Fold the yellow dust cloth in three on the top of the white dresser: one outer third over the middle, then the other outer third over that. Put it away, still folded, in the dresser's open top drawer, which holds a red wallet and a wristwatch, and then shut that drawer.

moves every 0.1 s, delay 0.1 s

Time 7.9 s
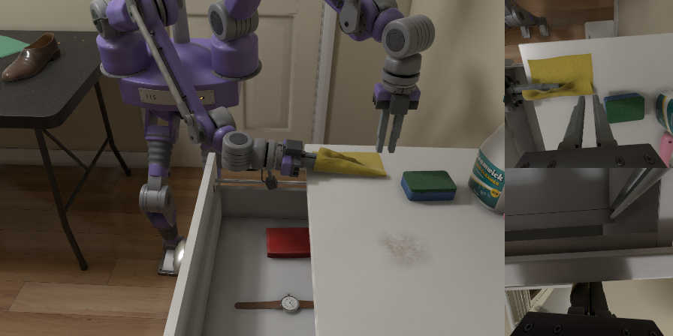C535 R548642450599511493508486599002e438575516 L566631447500600500600500497014e509538528

L500502500
L497512500
L493522499
L493527498
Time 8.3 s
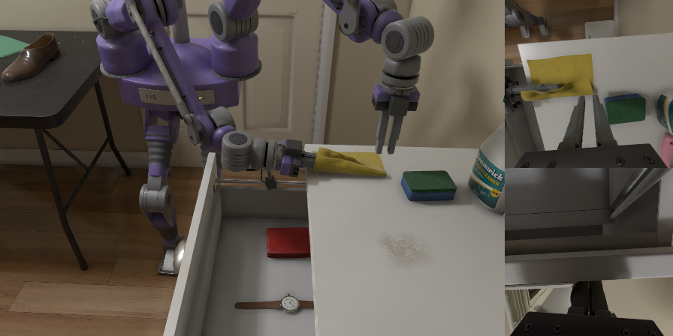C535 R548642450599511493508485599002e438575516 L565634447500600500600500497014e509539527

L494527499
L497523500
R500500500499500500510 L499517500
R500500502 L500510500
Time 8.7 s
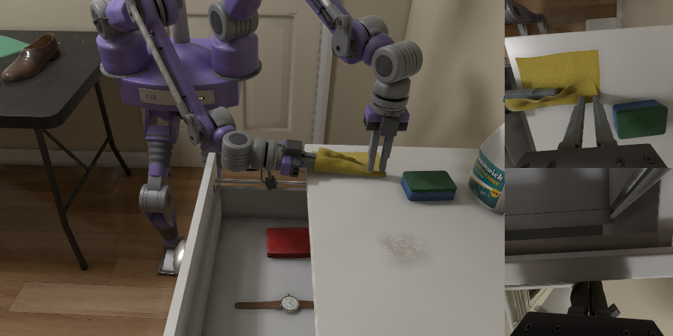C535 R548642450599511493508486599002e438575516 L563645447500600500600500497014e510542524

R498500504500500500500
R485500504500500501500
R471500503500500503500 L500500500
R460500502501500506500
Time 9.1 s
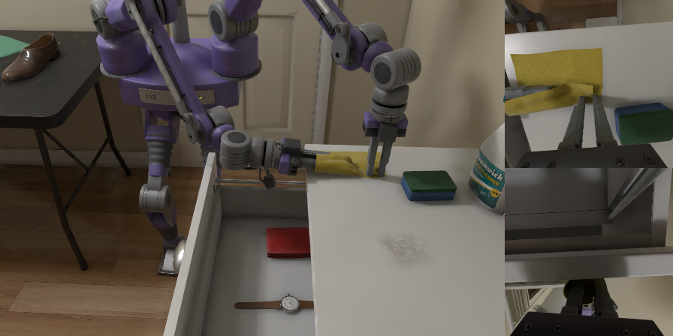C535 R544643452599512493509486599012e435571516 L563647447500600500600500497014e510542524

R457499503501500508500
R458497506499499508500
R465494510497498506513
R483488517493495503500
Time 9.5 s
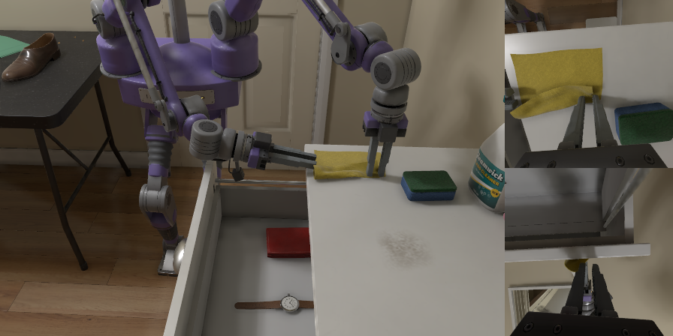C535 R526642454597522493509488599012e426559518 L563647447500600500600500497014e510542524

R503483523490493500516 L500499500
R521486523492494499500 L501490500
R533492517495497500500 L501480501
R541497511 L501472506500499500500
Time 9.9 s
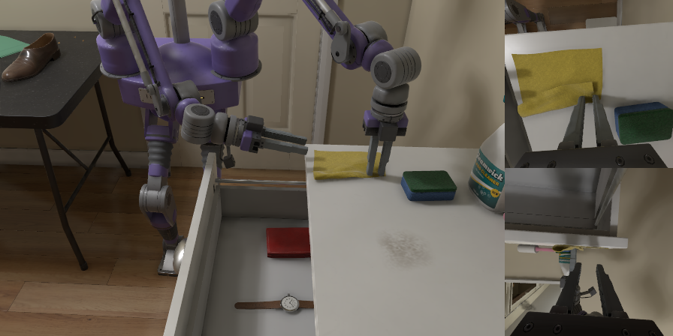C535 R529636463597523498502499600028e428555522 L563644447500600500600500497014e510541525

R543501506 L502469513
R539507503 L505472522499499500500
R530510502 L506479529
R517507501 L506484528500499500500
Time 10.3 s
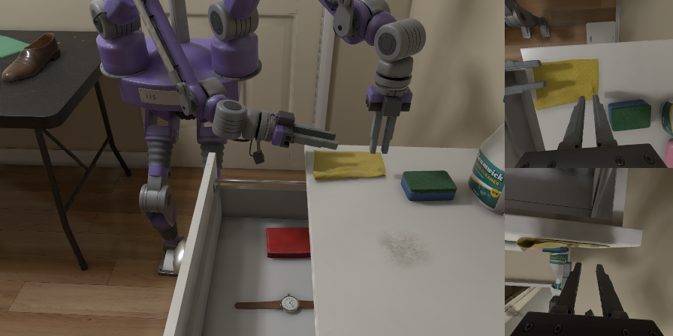C535 R547637465597523499501500600028e436561522 L565632454500600500600500498014e507533533

L504488522
L502494512
hold
L501500500
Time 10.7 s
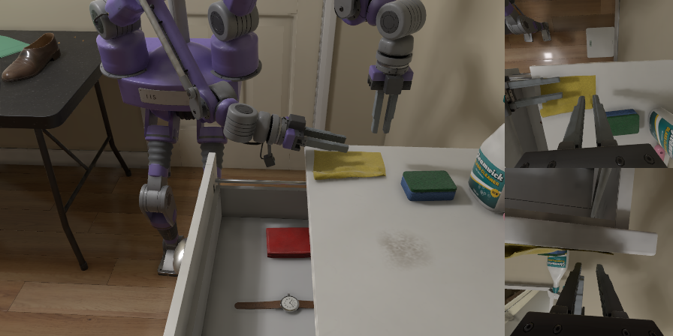C535 R549638465597523499501500600028e437562522 L566627461500600500600500499014e505530537

hold
hold
hold
R492499495511505503500 L498506500
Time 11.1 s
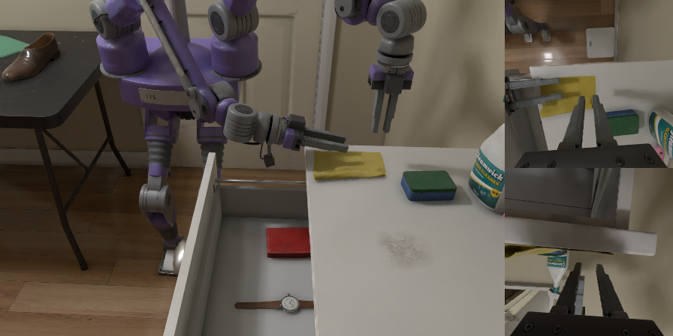C535 R549639465597523498502500600028e437562522 L566627461500600500600500499014e505530537

R484498490523511507497 L495512501500501500500
R481497488527513509500 L494514502
R481497488527513509500 L494514502500501500500
R482497487527513509497 L494514502500502500500
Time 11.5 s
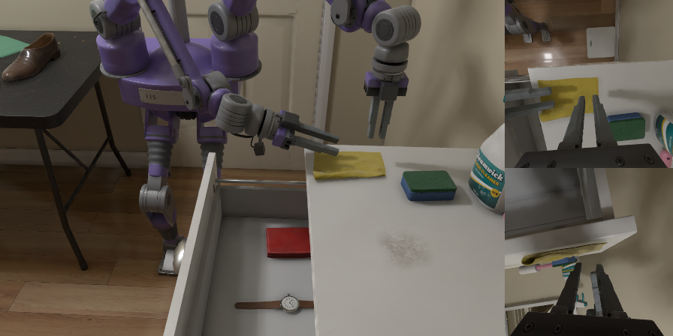C535 R542637461593535493520466592025e433554525 L564633462500600500600500498014e505531536

R482498487527513509500 L495514501
R482499487527513508500 L495514501500501500500
R482500487527513508500 L495514502500501500500
R484502485527513509500 L496514502
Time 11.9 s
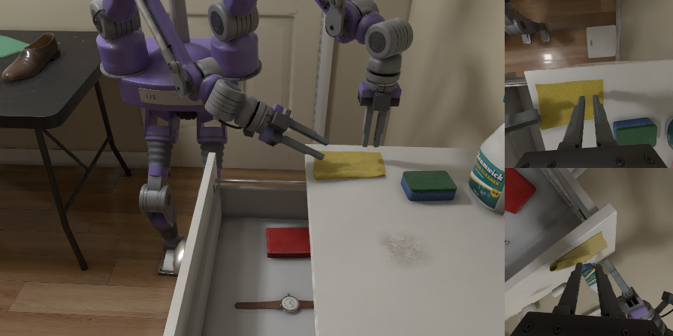C535 R534637455587550492542437566024e429550526 L562639463500600500600500495014e505531535

R485504484527514509496 L497513501500501500500
R488507483527514509500 L498512500
R491509483527513509500 L499511500
R493511483526512508500 L500510500
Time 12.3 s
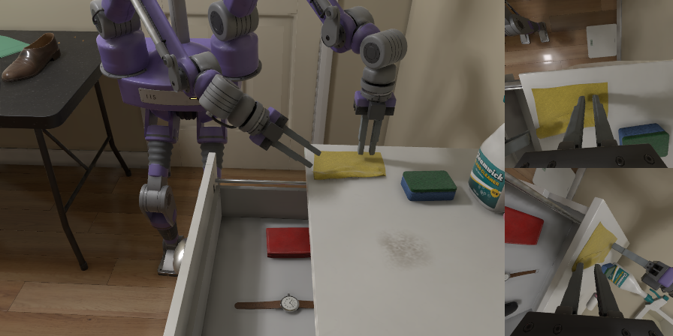C535 R529640448578563499560425527020e428553523 L561644463500600500600500494014e506533533

R495511485522511507500 L500509500
R498506492513507504500 L500506500
R499502498
hold
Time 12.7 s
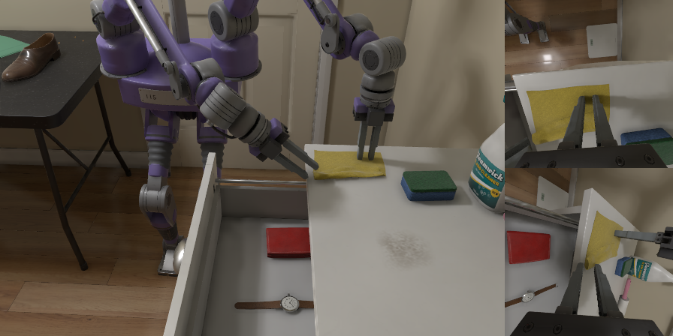C535 R527642444574567505567426504020e429559519 L561647463500600500600500494014e507534533

R500500500500500500500
L500500500
R501500500
R505500501500500499500 L500501500
R509501501500500498500
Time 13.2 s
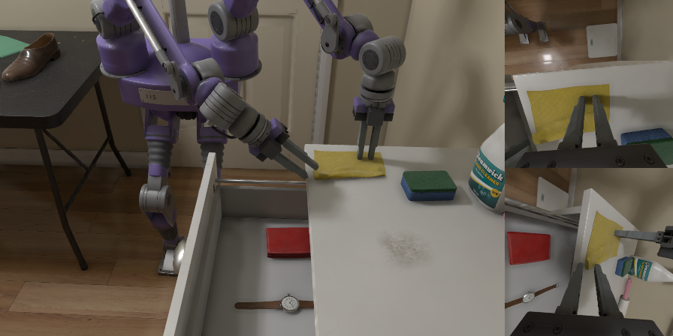C535 R528642444574567505567426504020e430559519 L561647463500600500600500494014e507534533

R510500501500500494500
R510499501501500491500
R508499500501500488500 L500501500
R505499500501500487500
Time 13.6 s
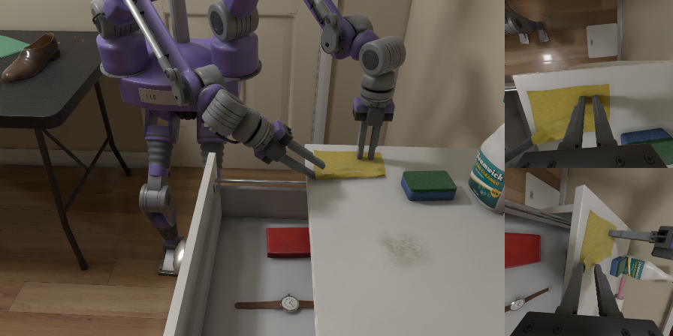C535 R532642444583555505555417504020e430562518 L561647463500600500600500494014e507534533

R504498500501500486500
R504498500501500487500
R502499500500500492500
hold
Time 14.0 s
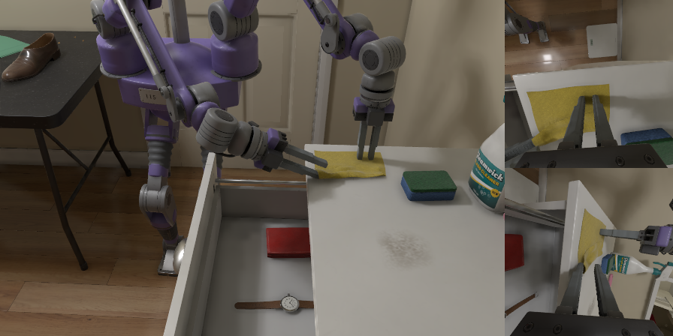C535 R533642444590542506542409503020e430565516 L561647463500600500600500494014e507534533

hold
R500500500500500500479
hold
R501501500
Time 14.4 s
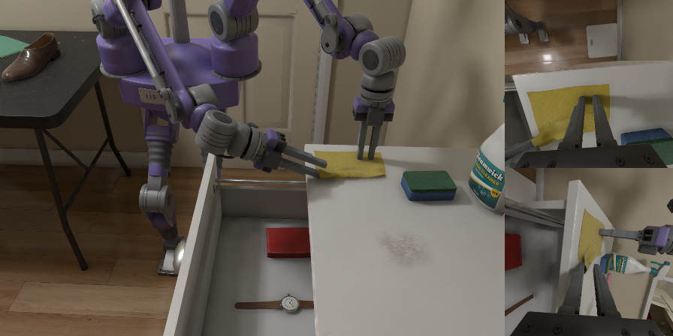C535 R533642445591542505542409503002e430565516 L561647463500600500600500494014e507534533

hold
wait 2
R500501500
hold
R500501501
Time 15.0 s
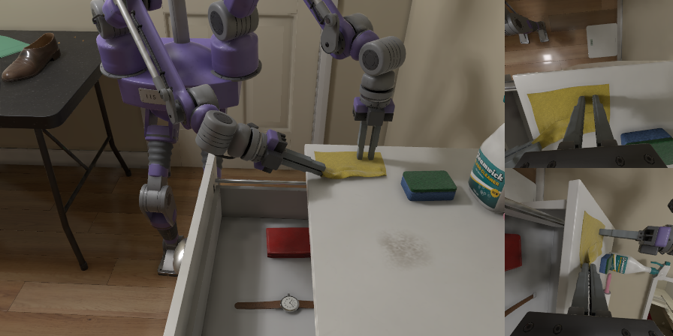C535 R534642445591542505542409503002e430566516 L561647463500600500600500494014e507534533

R501500505501503500500
R502500511501507500500
R502501514500510500500
R502502515499510500500
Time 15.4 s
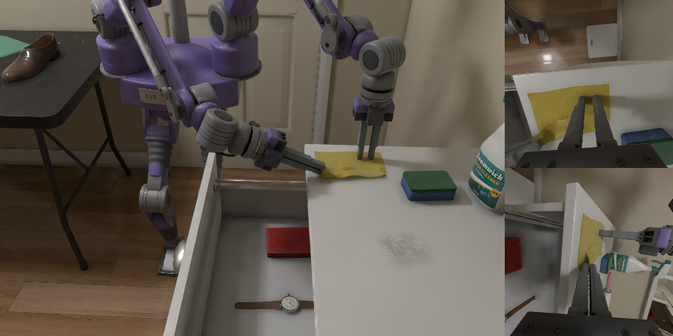C535 R534642448591542500542409499002e430560519 L561647463500600500600500494014e507534533

R501502514500509501500
R502503512500508501500
R501502507500505500500
hold
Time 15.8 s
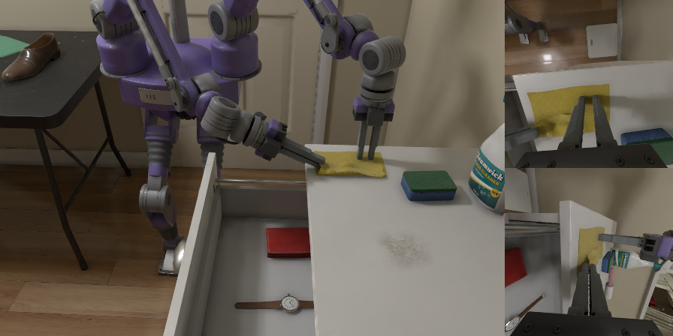C535 R535643453590542487542409494002e431555523 L561647463500600500600500494014e507534533

hold
hold
R499500500 L499488499
R497499500 L495477496
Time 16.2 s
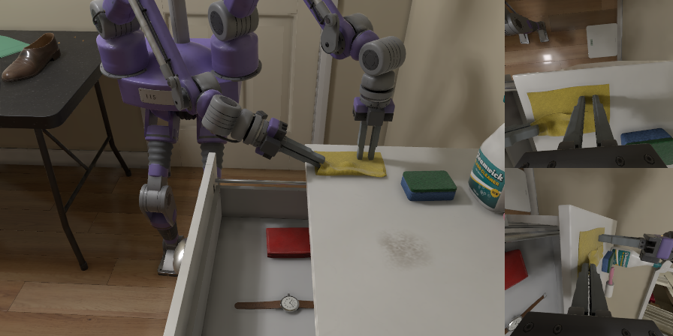C535 R535643453590542487542409494002e431555523 L561645463500600500600500494014e506533533

R496498500 L484479487
R497498500 L474488478500499500500
L469494474
R499500500 L469499474
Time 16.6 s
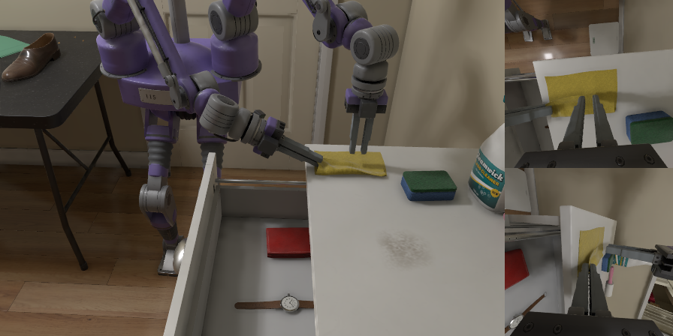C535 R533643453590542487542409494002e430554523 L551639455500600500600500495014e502532533

L473508477
R500500500 L479516482
L488519490
R501500500500500500510 L496517497
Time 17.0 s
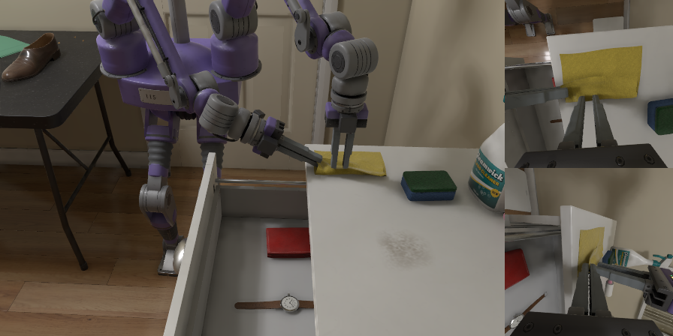C535 R533643453590542487542409494002e430554523 L542644447500600500600500495014e501535528

L499511500
R498499501
R490499501
R483498502499500500500
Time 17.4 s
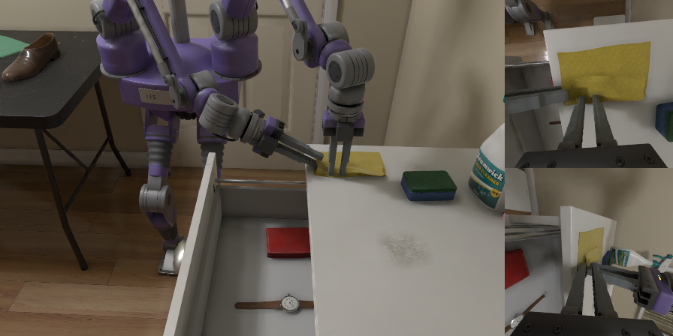C535 R532642454590542487542409494012e429554523 L542647447500600500600500495014e501536527

R484495505492497500500
R490493509484494500504
R499492512476490500500
R506491513469488499507 L500498500
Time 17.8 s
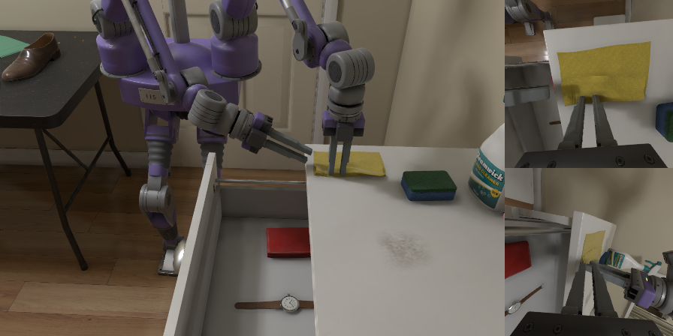C535 R528639458591538486541412524019e427550525 L542647447500600500600500495014e501536527

R510491512466487499500 L501487500
R511492512466486499503 L503475501
R513494511466486499500 L512468509
R515496509465486499500 L524468517
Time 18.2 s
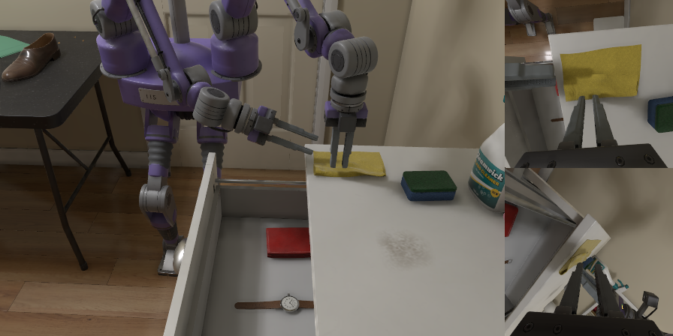C535 R532636462594531487532432566022e428550526 L544638449500600500600500495014e500532531

R517498507465487499500 L535474523
R518500506466487499505 L539482526
R518501505466486499500 L535488524
R518502505467487500500 L527491519
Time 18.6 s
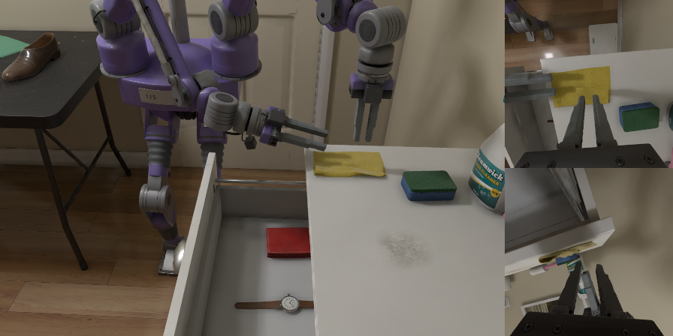C535 R540636465597524492514474595027e432554524 L559629459500600500600500495014e503529537

R518506504475490500500 L515495510
R518509502485494499500 L506498503
R511506500493497499500
R504502500
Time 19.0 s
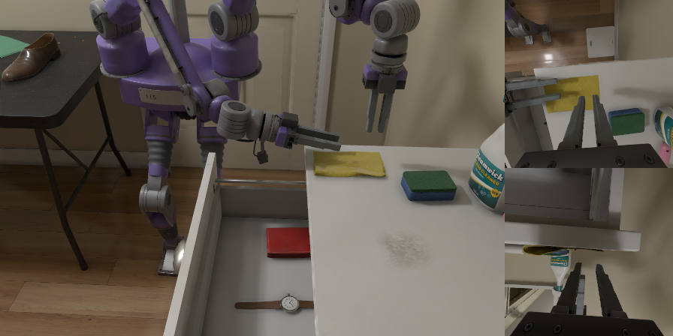C535 R546638466597522496504500600027e436560523 L564627462500600500600500495014e504529538

L499500500
hold
R500502500
R500508499
